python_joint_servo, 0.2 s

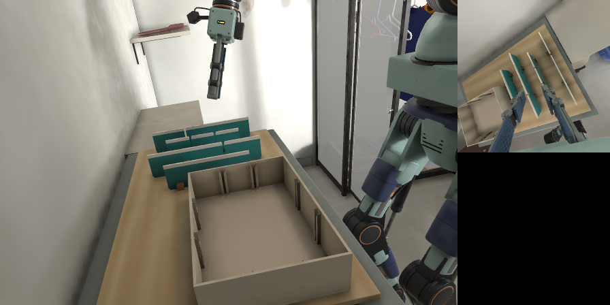R joints 32 27 5 103 23 39 -23, 546 -185 1010, 32 15 -94, -32 -91 -26, 44. Torso joints 394. Base. Camera 709 569 1213, -20 -87 -44, -95 29 -13
arm.servo_j([0.560, 0.475, 0.090, 1.806, 0.397, 0.676, -0.402])
arm.gripper.move(0.044)
torso.move(0.394)
base.move(0.000, 0.000, 0.000)

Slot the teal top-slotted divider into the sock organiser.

arm.servo_j([0.458, 0.513, 0.043, 1.781, 0.275, 0.587, -0.372])
